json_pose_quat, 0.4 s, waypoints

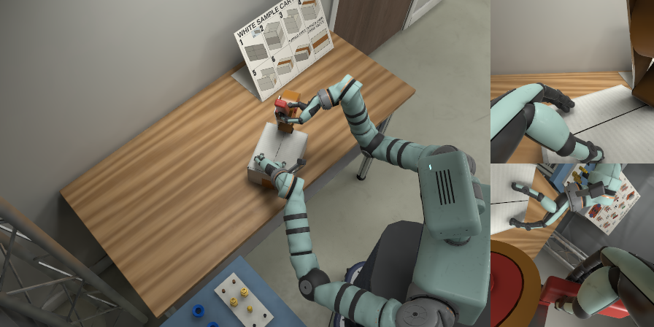R 608 -257 298, 96 -4 -27, 0 99 -12, 18, tips 11 20 104, 16 48 104, 3 53 105. L 616 -180 112, 5 -68 -73, -99 3 -10, 67, tips 17 0 105, 17 -80 106, 5 -80 105. Base. Camera 387 535 1419, 21 -45 -87, -93 -36 -4
{"right": {"position": [0.608, -0.257, 0.298], "rotation": [0.602, -0.033, 0.797, -0.047], "gripper": 0.018, "thumb": [0.011, 0.020, 0.104], "index": [0.016, 0.048, 0.104], "middle": [0.003, 0.053, 0.105]}, "left": {"position": [0.616, -0.180, 0.112], "rotation": [0.229, 0.635, -0.682, 0.283], "gripper": 0.067, "thumb": [0.017, 0.000, 0.105], "index": [0.017, -0.080, 0.106], "middle": [0.005, -0.080, 0.105]}, "base": [0.000, 0.000, 0.000]}

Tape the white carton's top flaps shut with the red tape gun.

{"right": {"position": [0.611, -0.224, 0.287], "rotation": [0.600, -0.055, 0.795, -0.076], "gripper": 0.002, "thumb": [0.028, 0.059, 0.086], "index": [0.017, 0.032, 0.097], "middle": [0.004, 0.037, 0.097]}, "left": {"position": [0.616, -0.181, 0.107], "rotation": [0.229, 0.636, -0.682, 0.279], "gripper": 0.068, "thumb": [0.013, 0.001, 0.105], "middle": [0.003, -0.080, 0.106]}}
